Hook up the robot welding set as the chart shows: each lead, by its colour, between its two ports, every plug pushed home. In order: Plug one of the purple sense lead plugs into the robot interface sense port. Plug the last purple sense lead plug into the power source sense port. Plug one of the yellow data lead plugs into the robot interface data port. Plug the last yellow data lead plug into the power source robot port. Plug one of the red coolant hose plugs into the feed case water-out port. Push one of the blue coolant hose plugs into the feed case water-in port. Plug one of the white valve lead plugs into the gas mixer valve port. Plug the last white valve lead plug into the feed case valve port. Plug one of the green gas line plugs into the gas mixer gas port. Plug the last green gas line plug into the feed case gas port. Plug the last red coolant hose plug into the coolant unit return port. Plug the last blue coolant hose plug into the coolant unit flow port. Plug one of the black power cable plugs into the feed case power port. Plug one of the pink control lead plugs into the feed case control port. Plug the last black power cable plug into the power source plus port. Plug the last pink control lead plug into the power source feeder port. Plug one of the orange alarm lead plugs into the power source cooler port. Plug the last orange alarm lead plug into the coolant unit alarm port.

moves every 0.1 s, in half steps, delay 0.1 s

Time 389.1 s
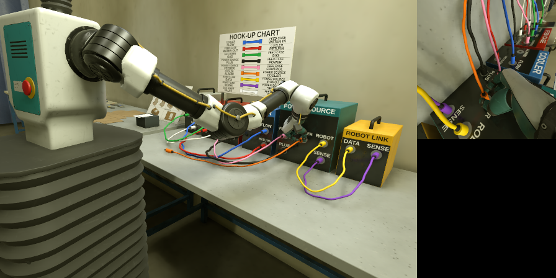C516 R598563482567567531435534568003t517535623i516560625m507545563r490543556l478542550e514532416

R493494495
R487494492
R485494492t504531485i506469484
R485494492t504529487i505472486
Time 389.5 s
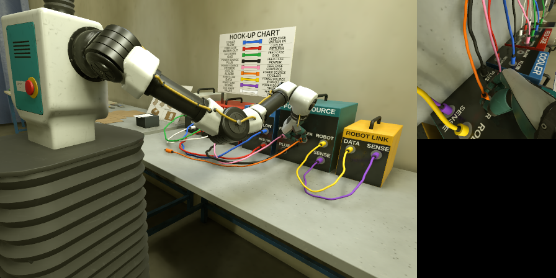C516 R597563481568566531435534568003t515534623i516560625m507545563r490543556l478542550e514535413

Rt505532485i506469484
hold
hold
R502494502t506532485
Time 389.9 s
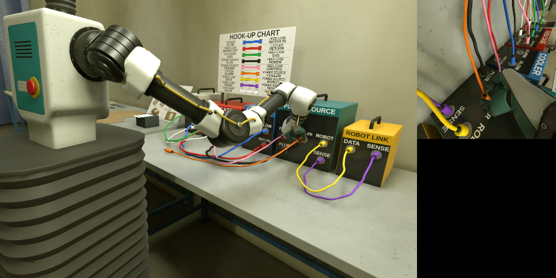C516 R597563481569566531436534569003t515534623i516560625m507545563r490543556l478542550e514536411

R515492512
R518488516
R518488516
R517492512
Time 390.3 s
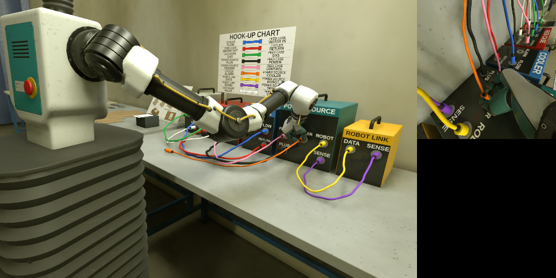C516 R597562482567567531435534568003t517535623i517561625m507545563r490543556l478542550e514533415

R513494510t501524490i503475489
R504496502t500508497i501491497
R492498497t500499500i500501500
R490498497t500497500i500503500
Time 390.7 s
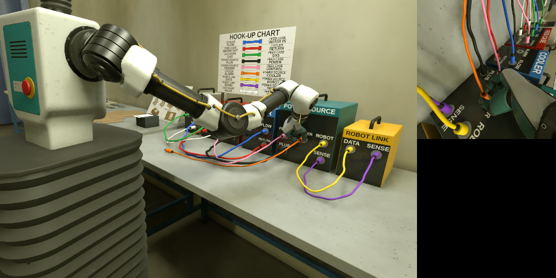C516 R598562482568567531435534568003t518535623i517561625m507545563r490543556l478542550e514532416

R490498499t500497500i500503500
R492496499
R490494497t500499500i499500500
R489488495i500499500
